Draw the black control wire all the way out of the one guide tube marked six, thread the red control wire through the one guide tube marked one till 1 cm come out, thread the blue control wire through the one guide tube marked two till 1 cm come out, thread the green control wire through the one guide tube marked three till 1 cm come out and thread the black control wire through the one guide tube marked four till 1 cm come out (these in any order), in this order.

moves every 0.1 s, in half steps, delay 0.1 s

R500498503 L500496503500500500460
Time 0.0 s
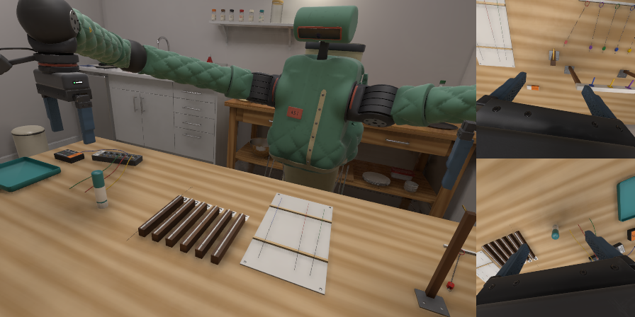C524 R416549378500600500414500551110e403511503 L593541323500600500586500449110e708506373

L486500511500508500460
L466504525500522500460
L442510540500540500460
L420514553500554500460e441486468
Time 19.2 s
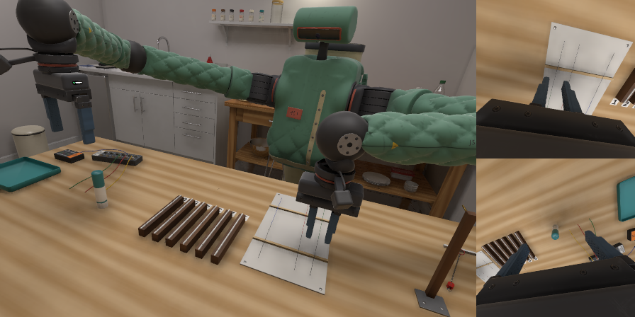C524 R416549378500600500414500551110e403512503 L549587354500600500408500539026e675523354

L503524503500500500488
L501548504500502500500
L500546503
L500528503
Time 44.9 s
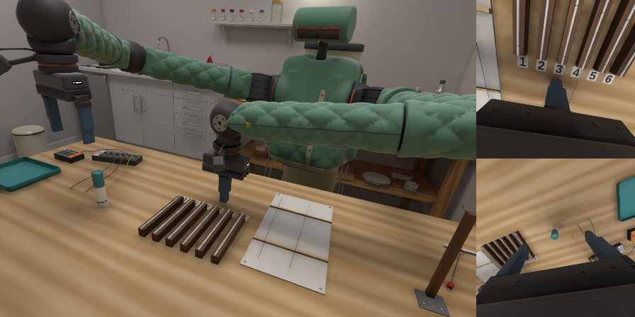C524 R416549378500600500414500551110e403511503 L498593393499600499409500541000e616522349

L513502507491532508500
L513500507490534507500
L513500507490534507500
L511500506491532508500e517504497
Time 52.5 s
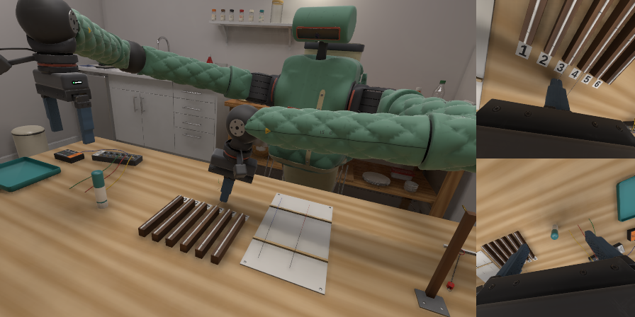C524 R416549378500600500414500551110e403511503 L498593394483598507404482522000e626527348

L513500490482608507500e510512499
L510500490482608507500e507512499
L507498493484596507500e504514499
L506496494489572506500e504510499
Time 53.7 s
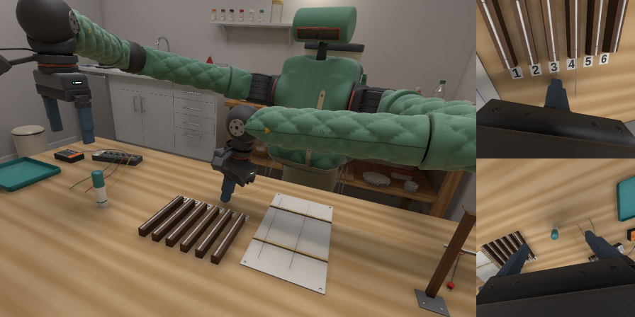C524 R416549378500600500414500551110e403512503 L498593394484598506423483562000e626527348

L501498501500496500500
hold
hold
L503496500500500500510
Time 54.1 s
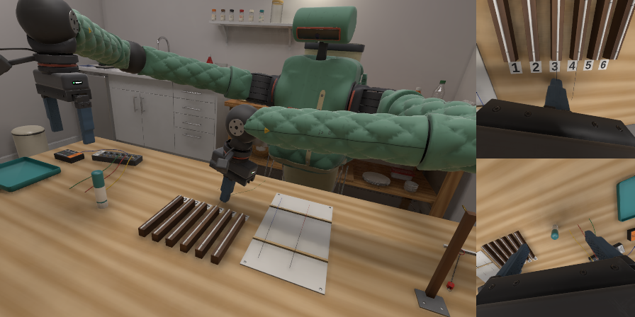C524 R416549378500600500414500551110e403512503 L498593394483598506418483555000e626527348

L503496500500500500507
hold
hold
L501498501500500500497
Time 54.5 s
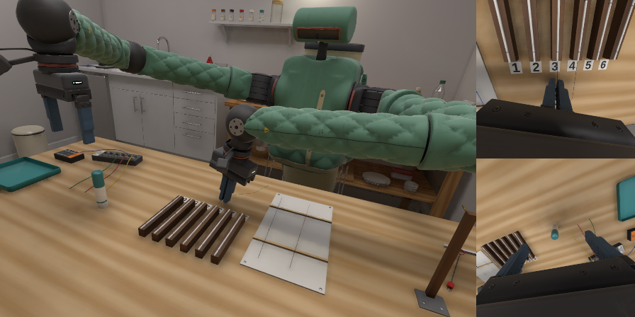C524 R416549378500600500414500551110e403512503 L498593394483598506418483555004e626527348

hold
L501498501500500500507
hold
hold
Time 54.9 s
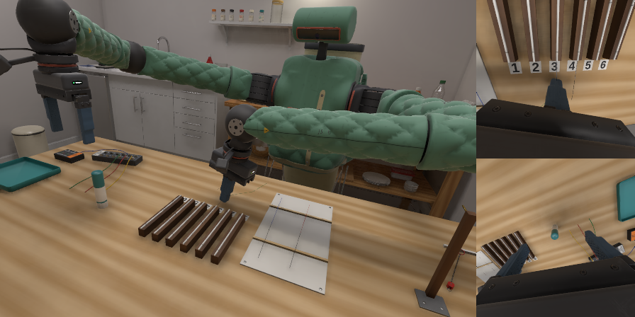C524 R416549378500600500414500551110e403512503 L498593394484598506418483555004e625527348

hold
L504496501500500500512
hold
hold
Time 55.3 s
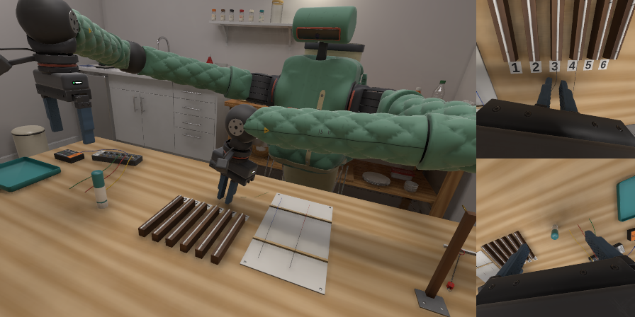C524 R416549378500600500414500551110e403512503 L498593394484598506418483555016e625527348

hold
L507500504493506499500
L511500509487512498500
L514500511482516498500
L515500510479518498500
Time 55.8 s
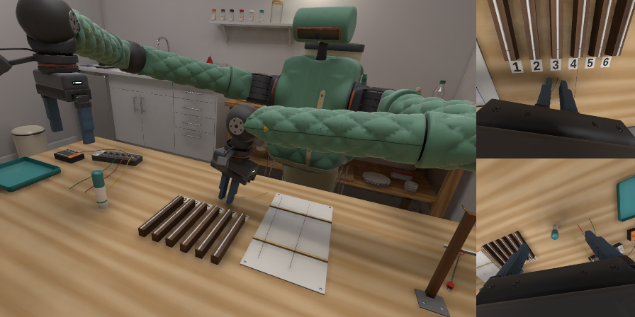C524 R416549378500600500414500551110e403512503 L499594395485599503421486559016e625526348

L517502512479520498500
L515502510480518497500
L511500509486512497500
L507498504492506500500e490494501
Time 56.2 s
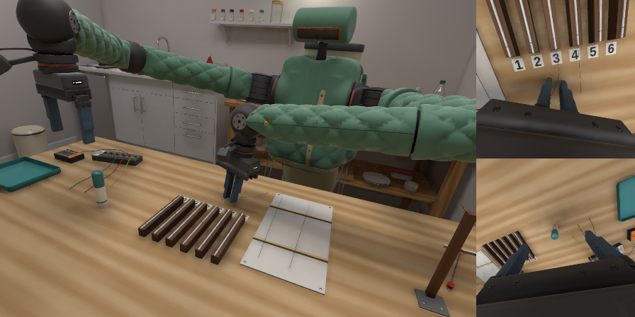C524 R416549378500600500414500551110e403512503 L502594397486598490429497571016e622522348

L506498503497504500500e493498501
hold
L501498501500500500500
hold
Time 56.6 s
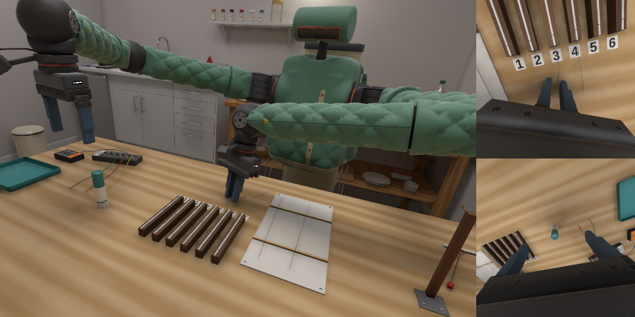C524 R416549378500600500414500551110e403511503 L503595397486598487432500573016e622520349

L501498501500500500493
hold
L501500501500500500487
hold
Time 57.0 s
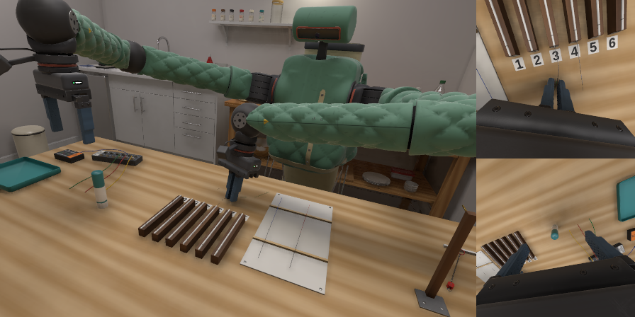C524 R416549378500600500414500551110e403511503 L503595397486598487432500573000e621520349

hold
L499496490
L495494480
L493494473
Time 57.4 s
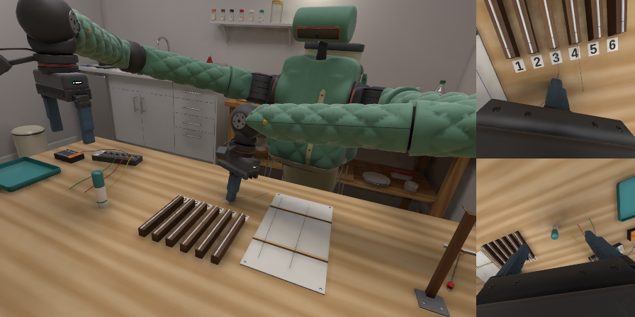C524 R416549378500600500414500551110e403511503 L502595396486598487432500573000e621521349

L493494473500498500500
L492494480506486497500
L490492490509474494500
L492492494510468493500
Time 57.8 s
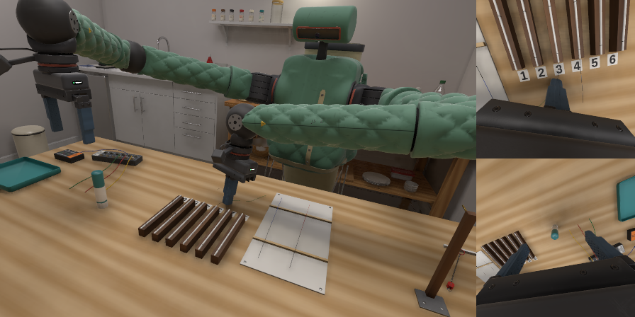C524 R416549378500600500414500551110e403511503 L500594391488599489427499568000e622521349

L492494494511468492500
L493494493511470492500e479506501
L492494494511470494500e477504503
L492492494509472494500
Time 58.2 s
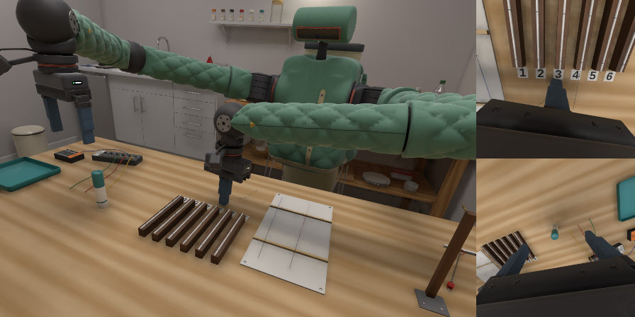C524 R416549378500600500414500551110e403511503 L498593390496600495414499550000e618521349

L492494494509476494500
L494494491507486496500
L496496487
L499496490500498500500
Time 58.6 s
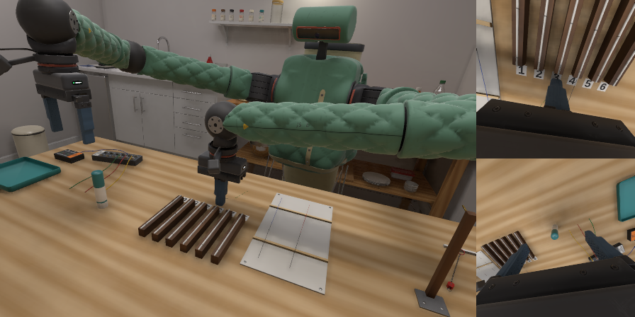C524 R416549378500600500414500551110e403511503 L496593388500600500407500538000e615522349

hold
hold
L504498504
L507498510
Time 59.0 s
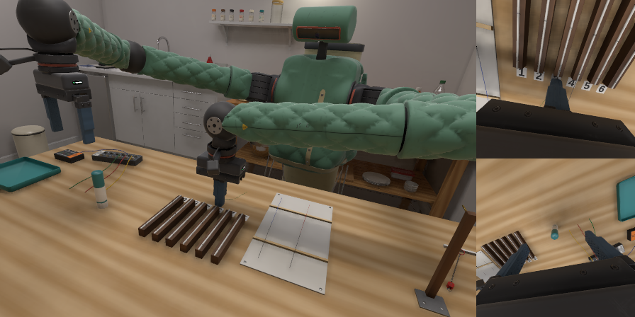C524 R416549378500600500414500551110e403511503 L495593387500600500407500537000e615522349

L507498516
L510498519500502500500
L511500517499512501500
L513500513497524503500
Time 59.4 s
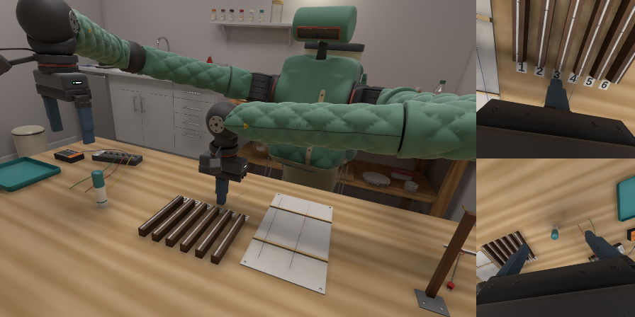C524 R416549378500600500414500551110e403511503 L497593390500600500408500538000e615522349

L514500511496530504500
L515502513496532504500e507504499
L517502512494534503500
L517500512496534501500
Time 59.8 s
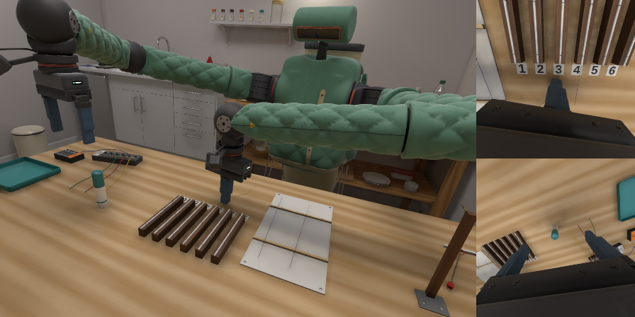C524 R416549378500600500414500551110e403511503 L499594393497600497418499558000e617522349

L513500510497528503500
L510500507497520503500
L507500504499510501500
L504498501500504500510
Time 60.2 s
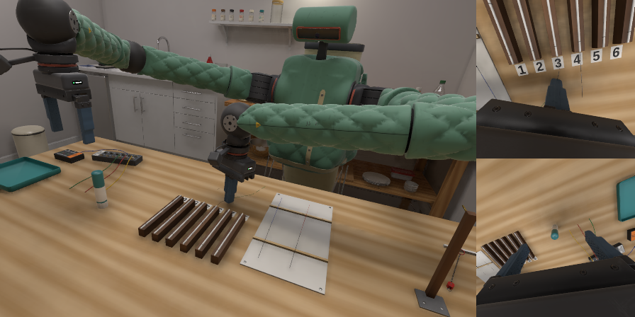C524 R416549378500600500414500551110e403511503 L501594394495600495430500572000e619522349

L503498500500500500507
hold
L501496501
L501496501500500500514
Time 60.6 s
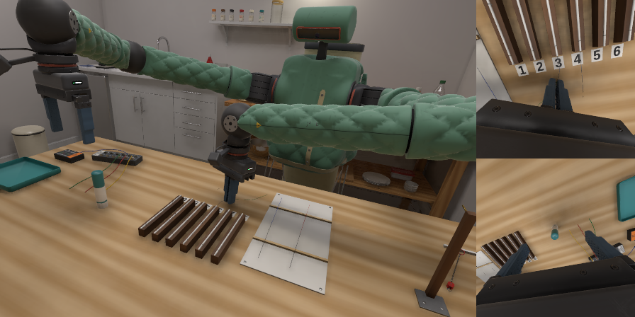C524 R416549378500600500414500551110e403511503 L502595394495600495430500572004e620522349

hold
hold
hold
L504498501500502500500
L508500506499512504500
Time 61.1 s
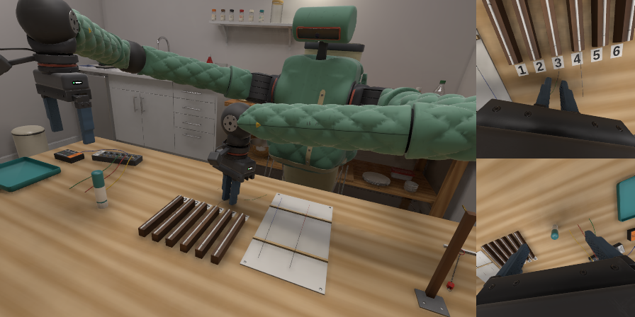C524 R416549378500600500414500551110e403511503 L501594394495600495430500572018e620522349

L514500509497522506500
L520502512497530506500
L521502516494534506500
L520504514494534506500e521510496
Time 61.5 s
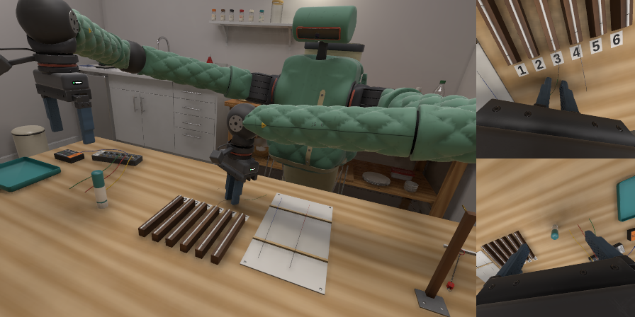C524 R416549378500600500414500551110e403511503 L504595396491599494441499581018e623523348

L518502513496532507500e518508499
L514500509499522504500
L511500506500514503500
hold
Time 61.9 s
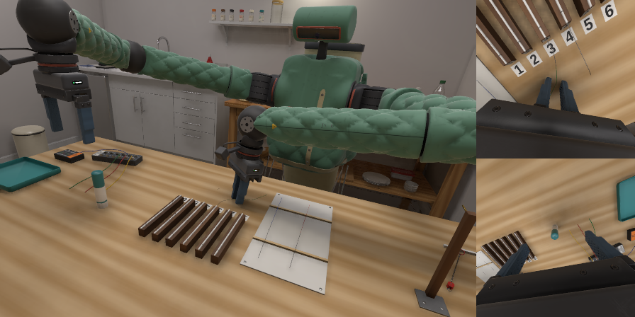C524 R416549378500600500414500551110e403511503 L507596398486599494460500592018e627524348

hold
hold
L501498501500500500482
hold
hold
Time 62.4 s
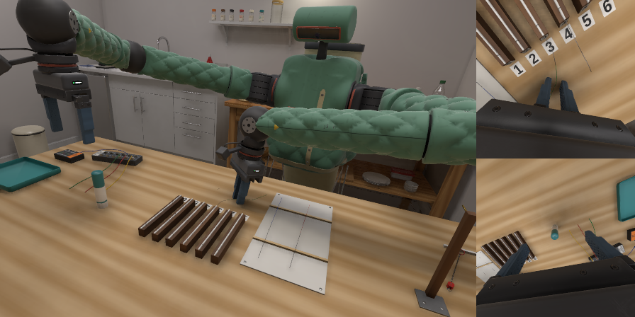C524 R416549378500600500414500551110e403511503 L507596398485599494462500593018e628524348

hold
L501496501500494500500
L497494503501484499500
L494492503504474496500
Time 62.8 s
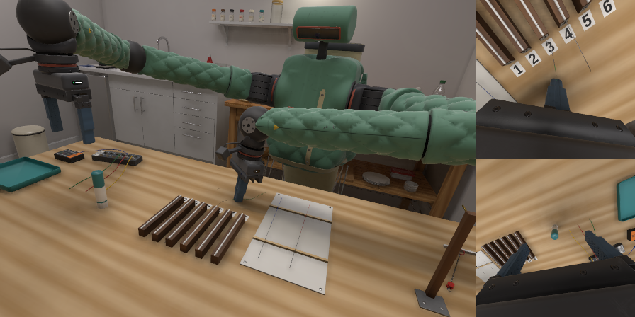C524 R416549378500600500414500551110e403511503 L507596398485599494461500592000e628524348

L491492503506466494500
L489492503504464493500
L490492504504462493500
L490490504506462494500e472500502
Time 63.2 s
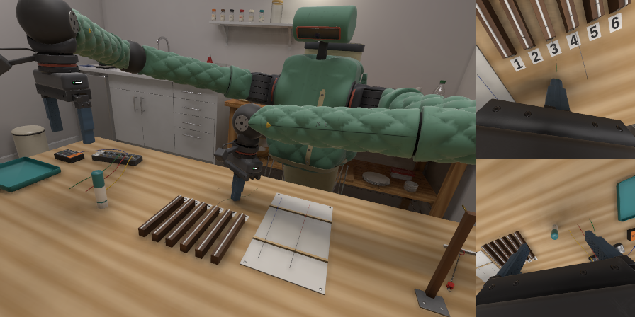C524 R416549378500600500414500551110e403511503 L505595399491599495442499581000e623523348

L490490504506462494500e470498504
L490492504506464494500e470500504
L491492503506466494500e479506501
L493492501506468494500e477506503
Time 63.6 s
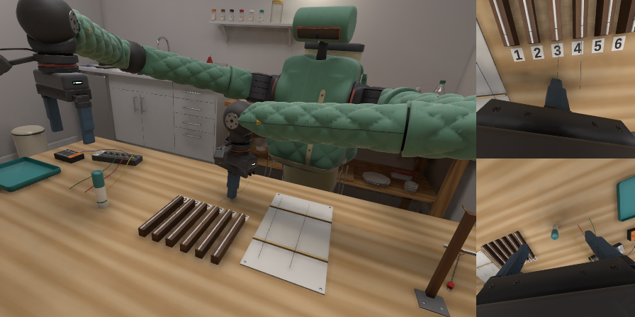C524 R416549378500600500414500551110e403512503 L503594400496600497422499563000e618522349

L496494504504474496500
L497494503501484499500
hold
L501496501500498500500
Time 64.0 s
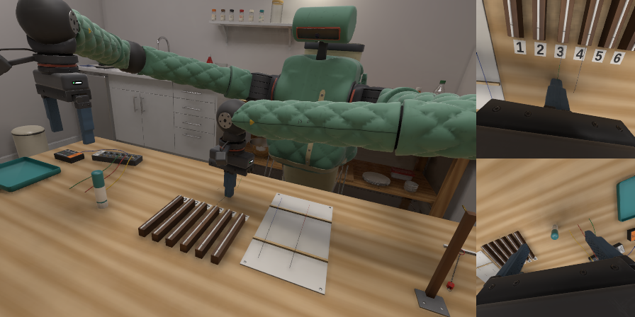C524 R416549378500600500414500551110e403511503 L501593400500600500412500547000e616522349

hold
hold
L507496496500514500500
L511494492500530500500
L516496487500546500500
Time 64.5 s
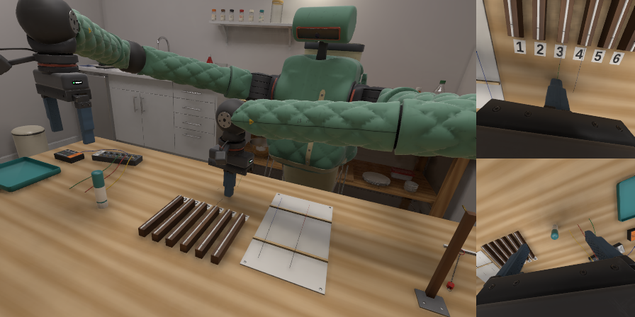C524 R416549378500600500414500551110e403511503 L501593400500600500413500550000e616522349

L519498485500558500500e518510496
L520498483500562500500e517510497
L519498482500562500500e517510497
L514498483500552500500
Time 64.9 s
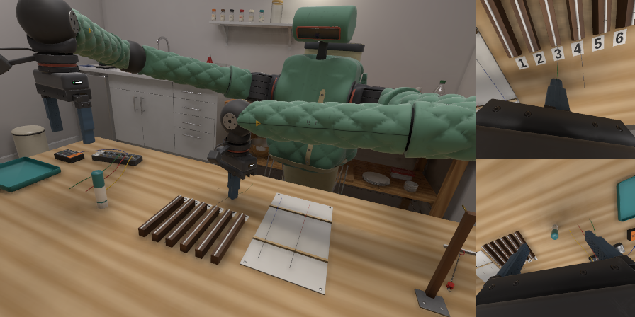C524 R416549378500600500414500551110e403511503 L504593397500600500438500579000e620522349

L509498486500536500500
L503498492500514500500
L499498496500496500500
hold
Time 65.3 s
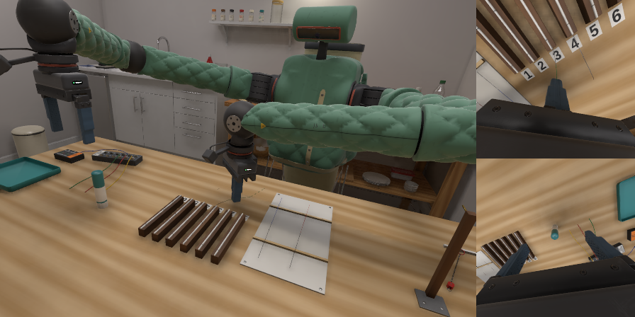C524 R416549378500600500414500551110e403511503 L506593394500600500462500592000e623523348

hold
hold
L507496507499502501500
L513498516499506501500
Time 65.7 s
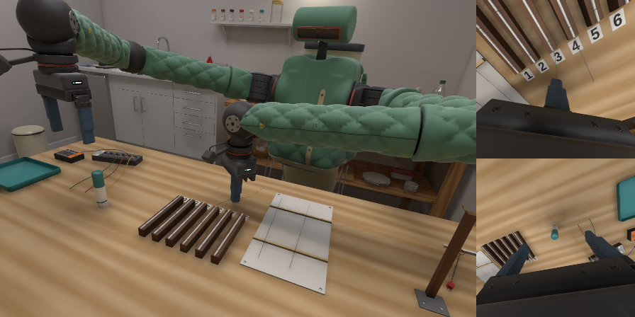C524 R416549378500600500414500551110e403511503 L505593393500600500459500591000e622523348

L514498523500508500500
L514498523500506500500
L510496519
L507496513
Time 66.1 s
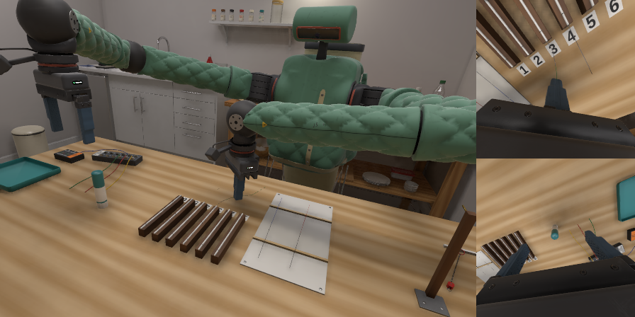C524 R416549378500600500414500551110e403511503 L508593397500600500463500593000e623523348

hold
hold
L503498500
hold
hold
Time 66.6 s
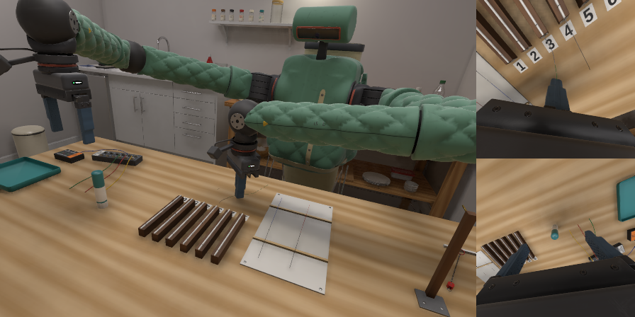C524 R416549378500600500414500551110e403511503 L508593399500600500464500593000e623523348

L499496496500498500500
L496496487
L493498482500498500500
L495498480
L495498483500496500500
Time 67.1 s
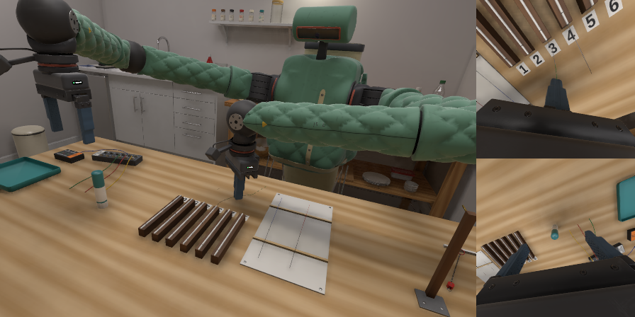C524 R416549378500600500414500551110e403511503 L507593396500600500463500593000e623524348

L496496487e494502500
L496496493500496500500e494498500
L497496497499496501500e494502500
hold
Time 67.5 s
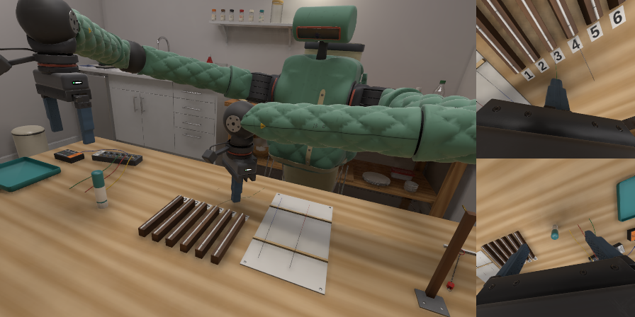C524 R416549378500600500414500551110e403511503 L506593393500600500461500592000e623523348

L503496500500498500500
hold
hold
L497496506500484500500
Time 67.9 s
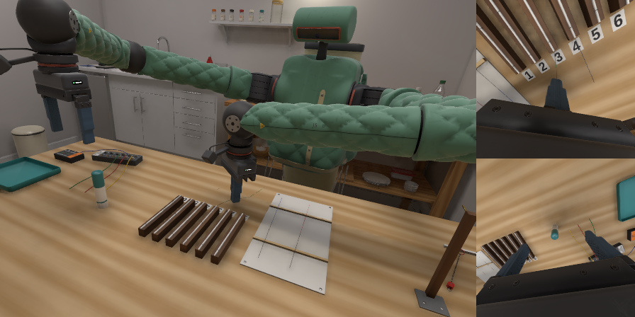C524 R416549378500600500414500551110e403512503 L506593393500600500459500591000e622523348

L491496508500468500500
L487496510500458503500
L487496510500456503500
L487496507500456500500e479502501
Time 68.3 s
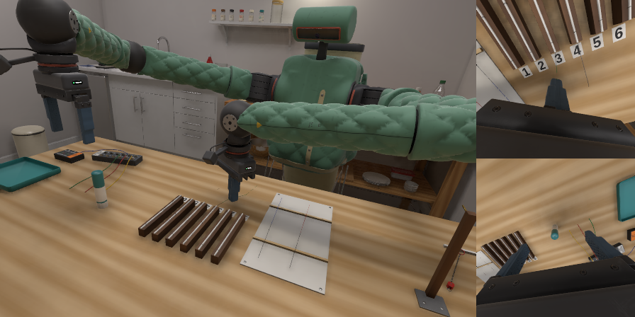C524 R416549378500600500414500551110e403512503 L504593394500600500443500582000e620523349

L487496504500460500500e477498503
L490496501500470500500
L493496501500478500500
L497496500
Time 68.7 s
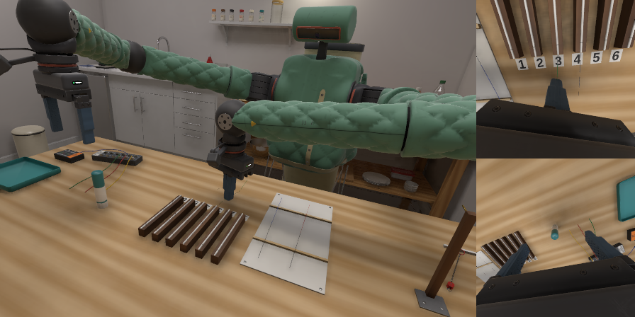C524 R416549378500600500414500551110e403511503 L501593395500600500422500563000e617522349

L500496500499496501500
hold
hold
L499498499500492500500
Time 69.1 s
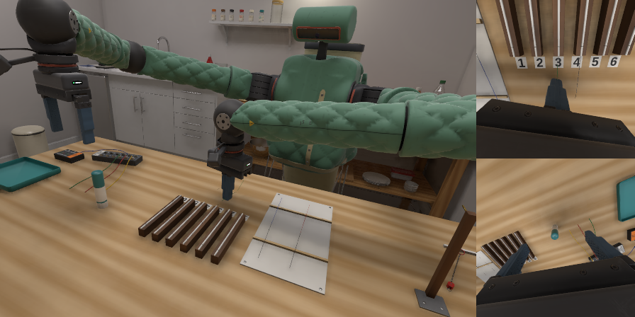C524 R416549378500600500414500551110e403511503 L500593395500600499419500558000e617522349

L493498496500486500500
L493498493500488500500
L494496489
L496496484
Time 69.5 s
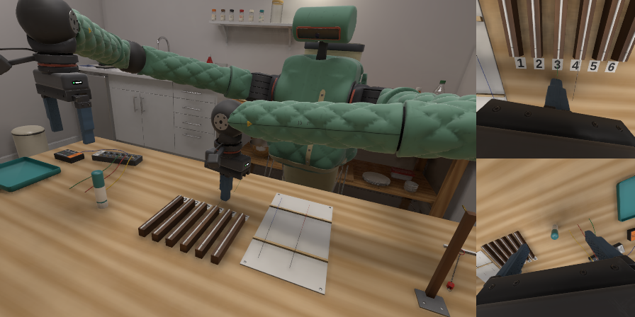C524 R416549378500600500414500551110e403511503 L499593394500600500415500553000e615522349

L496496484
L497498486501504501500
L499498487500506500500
L500498492500506500500
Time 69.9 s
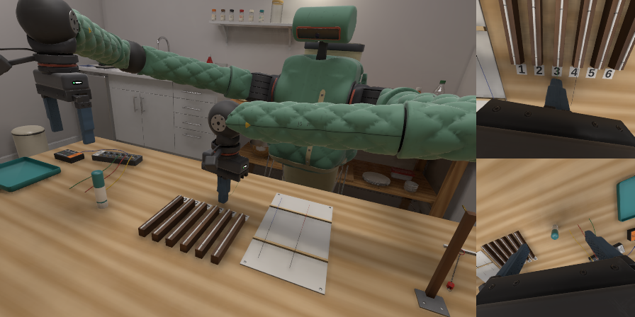C524 R416549378500600500414500551110e403511503 L497593391500600500415500553000e616523349

L500496494
hold
hold
hold
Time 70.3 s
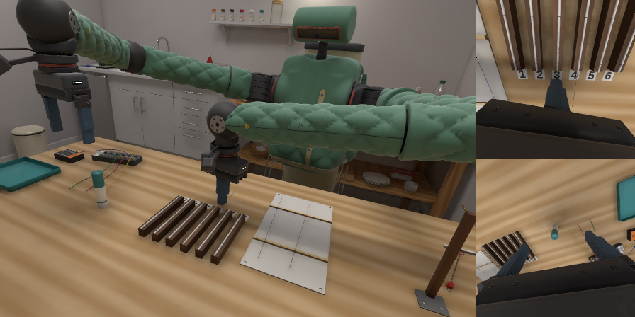C524 R416549378500600500414500551110e403511503 L497593389500600500417500556000e616523349

L501498501500500500510
L501498501500500500507
hold
hold
hold
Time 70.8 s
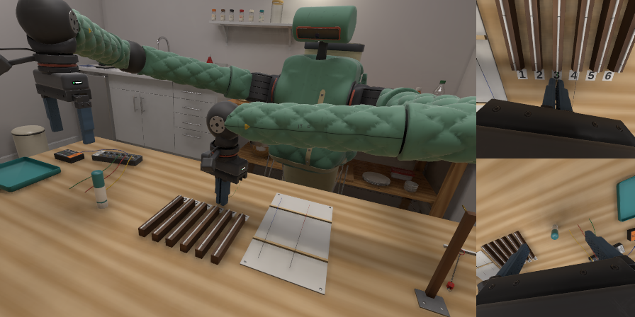C524 R416549378500600500414500551110e403511503 L497593389500600500417500556004e616523349

hold
L503496500499500501516
hold
hold
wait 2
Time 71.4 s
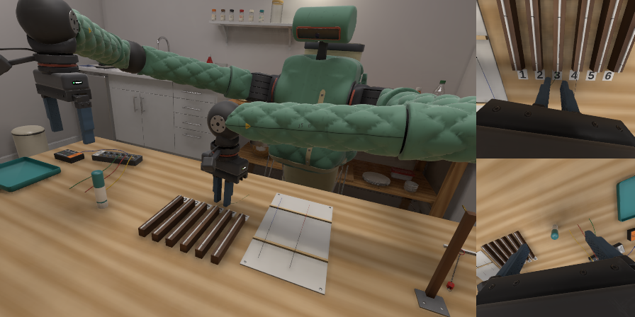C524 R416549378500600500414500551110e403511503 L497593389500600499417500556020e616523349

hold
L507500504499504501500
L513500510496510504500
L518502513491516508500e513498499
L521502516490520510500e516498499
